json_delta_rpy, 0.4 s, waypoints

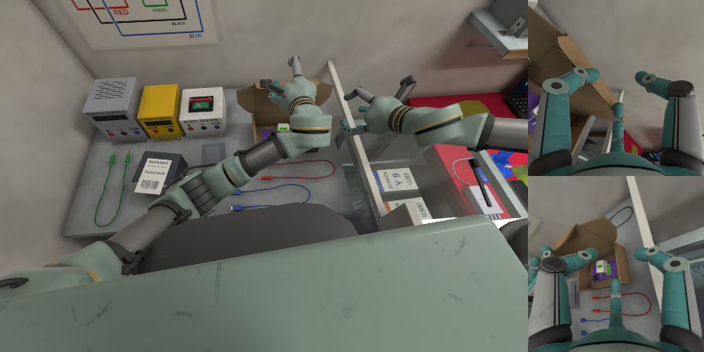R 490 -336 183, 79 22 -57, -47 -39 -79, 59, tips 0 -37 147, 33 19 146, -33 19 146. L 573 -169 244, 96 -8 -26, 26 -2 97, 60, tips 0 40 147, 35 -14 146, -33 -14 146. Base. Head -10 62. Camera 83 -13 650, 46 -8 -89, -17 -99 0

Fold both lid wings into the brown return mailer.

{"right": {"position": {"x": 2.2, "y": -0.4, "z": -0.8}, "rotation": {"roll": 0.0, "pitch": 0.1, "yaw": 0.0}, "thumb": {"thumb_x": 0.0, "thumb_y": -0.3, "thumb_z": 0.1}, "index": {"index_x": -0.2, "index_y": -0.1, "index_z": 0.2}, "middle": {"middle_x": -0.2, "middle_y": 0.3, "middle_z": 0.2}}, "left": {"position": {"x": 1.0, "y": 0.9, "z": -47.3}, "rotation": {"roll": 0.1, "pitch": 0.1, "yaw": 0.1}, "grip": 0.51, "thumb": {"thumb_x": 0.0, "thumb_y": -0.6, "thumb_z": 0.1}, "index": {"index_x": 0.3, "index_y": -15.3, "index_z": 1.3}, "middle": {"middle_x": -3.5, "middle_y": -14.7, "middle_z": 1.4}}, "base": {"forward": 0.3, "left": -0.1, "turn_left": 0.0}}
